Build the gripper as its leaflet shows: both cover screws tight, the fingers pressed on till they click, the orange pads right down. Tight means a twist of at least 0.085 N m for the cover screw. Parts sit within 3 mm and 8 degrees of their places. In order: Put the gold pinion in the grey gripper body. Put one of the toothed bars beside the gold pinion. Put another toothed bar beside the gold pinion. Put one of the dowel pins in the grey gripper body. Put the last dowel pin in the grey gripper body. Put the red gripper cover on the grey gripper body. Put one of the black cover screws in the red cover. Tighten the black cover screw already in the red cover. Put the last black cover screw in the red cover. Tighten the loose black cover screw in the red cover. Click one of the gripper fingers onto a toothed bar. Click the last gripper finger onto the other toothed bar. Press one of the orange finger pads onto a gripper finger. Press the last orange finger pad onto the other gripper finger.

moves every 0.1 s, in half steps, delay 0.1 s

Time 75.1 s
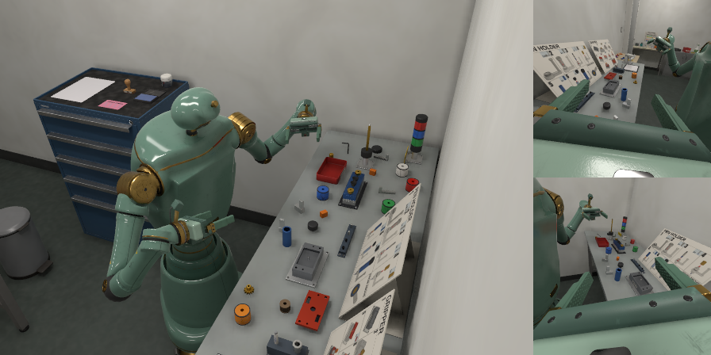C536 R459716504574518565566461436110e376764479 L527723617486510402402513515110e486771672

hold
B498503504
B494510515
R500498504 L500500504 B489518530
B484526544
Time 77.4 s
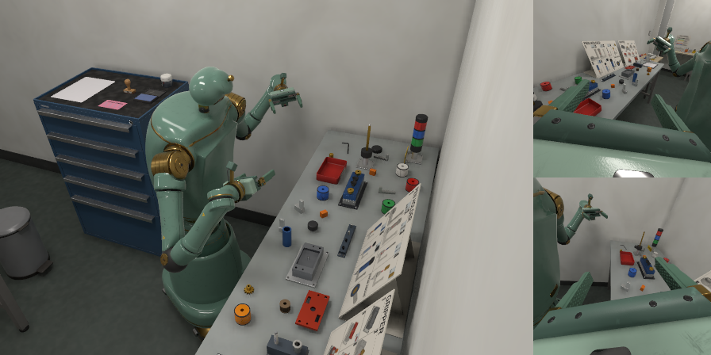C536 R486716557550518585583461459110e415764507 L517723685517510402402513484110e460771725

R499488502504500493500e498500499
R498480503505498489500e497498498
R497472505508498484500e494498499
R497464505512498481500e493500500
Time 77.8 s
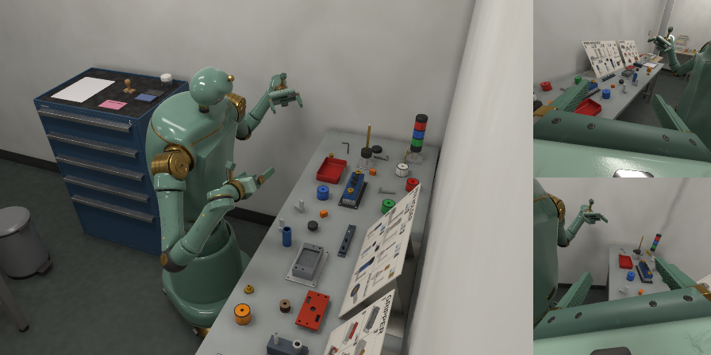C536 R486714557550513585581457459110e415764507 L517723685517510402402513484110e460771725

R497456505516498477500e493502500
R495446504518500474500e491500499
R493440500522502471500e488500500
R491432495526504469500e488502500
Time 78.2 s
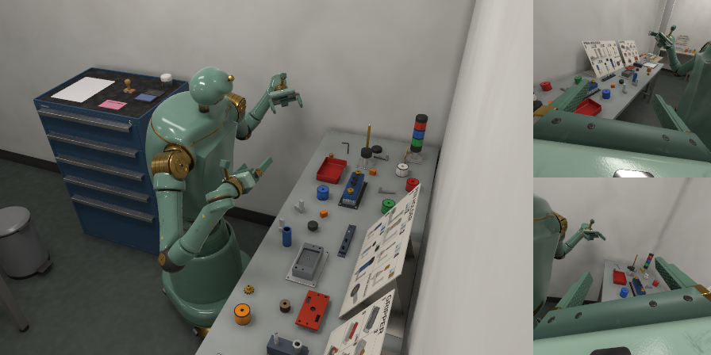C536 R485702558550491586571448453110e413764506 L517723685517510402402513484110e460771725

R492426486532506468500e488502500
R493422477536510468500e487502502
R492418467539512470500e487500502
R494418456542516474500e486500501
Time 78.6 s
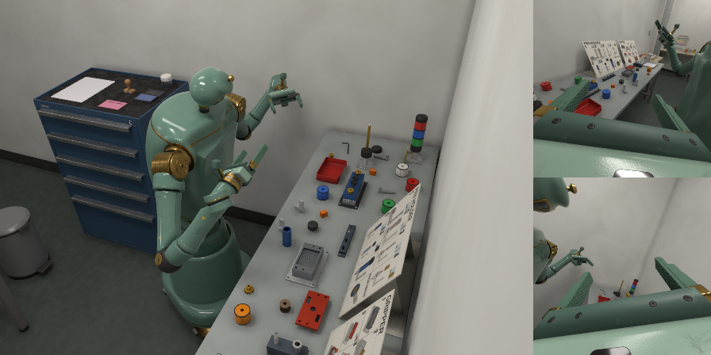C536 R483686554550459577556448436110e410764506 L517723685517510402402513484110e460771725

R498424442547522477500e485500502
R502432428548526483500e483502501
R510444415551530489500e486502501
R516460404551534496500e485500502
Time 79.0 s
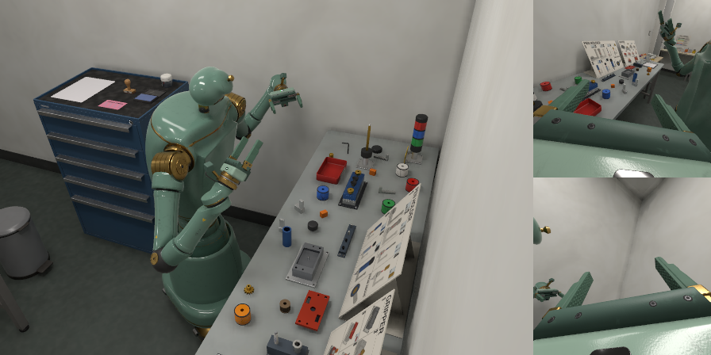C536 R484671540554431548537468413110e406763505 L517723685517510402402513484110e460771725

R523480397551536505500e483500501
R531502392549538516500e481498500
R537528387549542528500e479496499
R541556384545542537500e476494497
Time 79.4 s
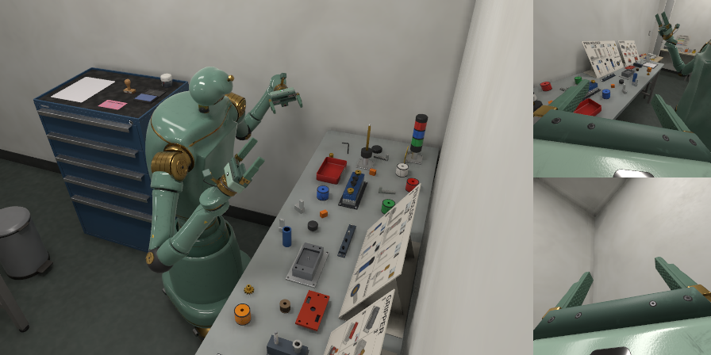C536 R490671517569428506512503401110e402762505 L517723685517510402402513484110e460771725

R541582387541542548500e473490495
R537604394534538559500e468484492
R524620407527530566500e463480491
R513626421522522567500e461478490
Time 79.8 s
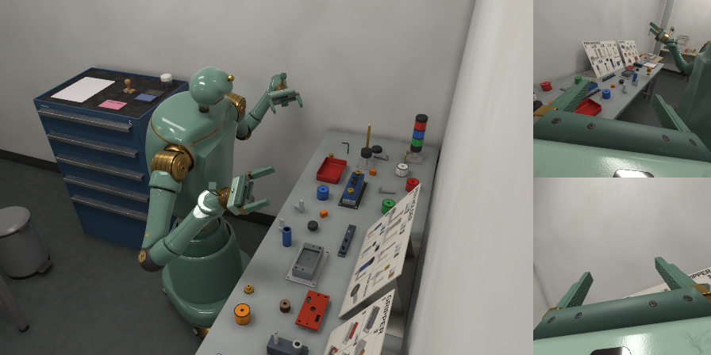C536 R498691495588463471479525406110e396759504 L517723685517510402402513484110e460771725

R501624437516516569500e464472490
R489620453515510568500e465470488
R478612468511502566500e468468487
R472602480509496562500e471466487
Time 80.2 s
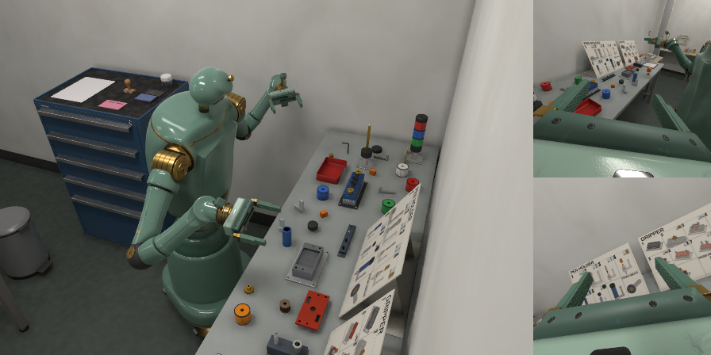C536 R496717484592511462461519410110e388754502 L517723685517510402402513484110e460771725

R468590492507492558500e474466489
R464578501507488554500e477466488
R461568509505484550500e479466489
R461560514505482545500e483468490
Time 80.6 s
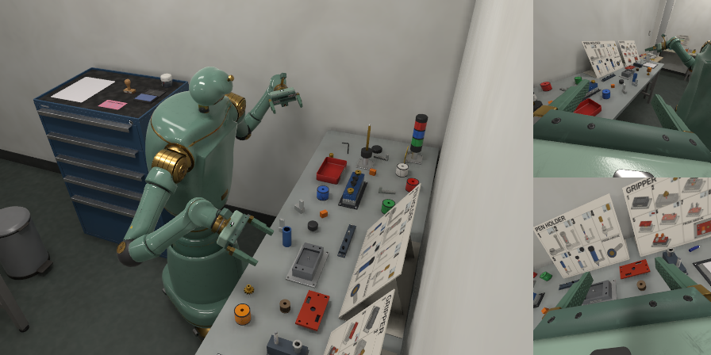C536 R490733484585543469462509408110e384750501 L517723685517510402402513484110e460771725

R462548516504480540500e485472491
R463538517505480534500e489474491
R466530517504482528500e493476493
R472522515501484524500e493478493
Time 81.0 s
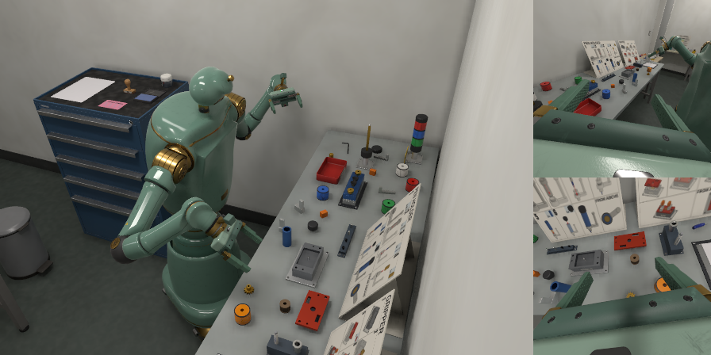C536 R482743487573566482474502403110e380745499 L517723685517510402402513484110e460771725

R476516513502486520500e493480493
R481512512502488515500e496486495
R486508508503492511500
R492504505501494506500
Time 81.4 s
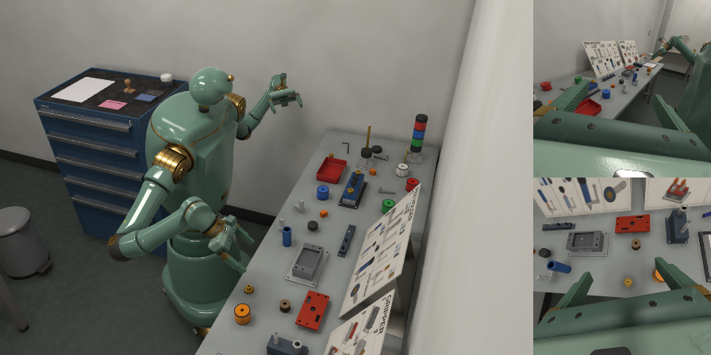C536 R477746490565575489484500401110e379741498 L517723685517510402402513484110e460771725

R496502502
hold
hold
R499516502500500500460
R499538502500500500460
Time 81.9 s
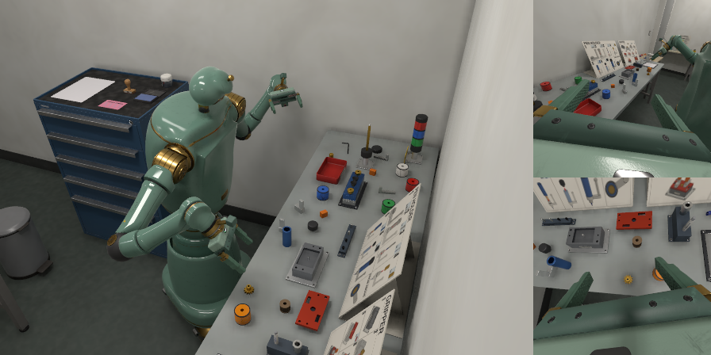C536 R476747490564576490485500401110e378742499 L517723685517510402402513484110e460771725

R497562501502500501460
R498576499
R497584501499502502500
R497582501
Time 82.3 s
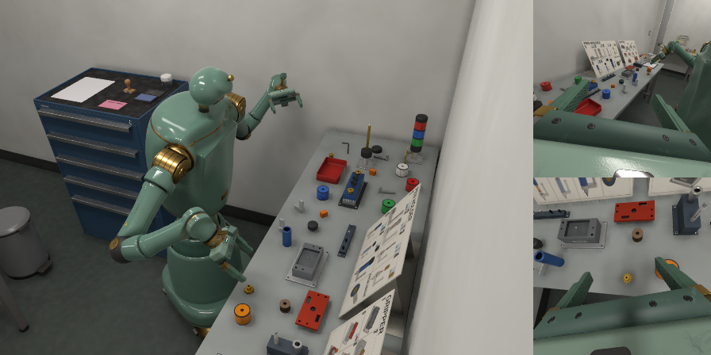C536 R476758490564577491486501401110e377749503 L517723685517510402402513484110e460771725

R499566502500500500460e498548538
R499548502500500500479e501536529
R497526501
hold
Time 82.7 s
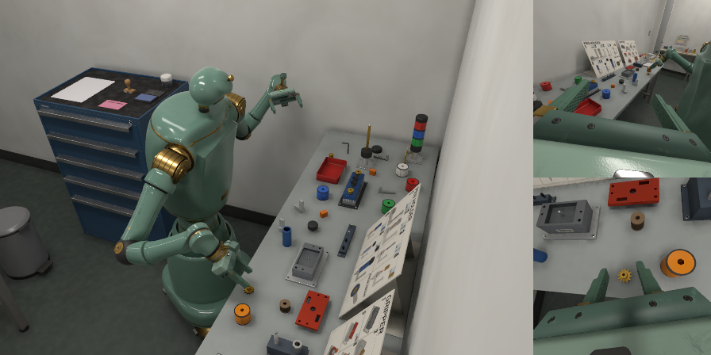C536 R476774490563577491485500401049e377759512 L517723685517510402402513484110e460771725

R500500500
hold
hold
hold
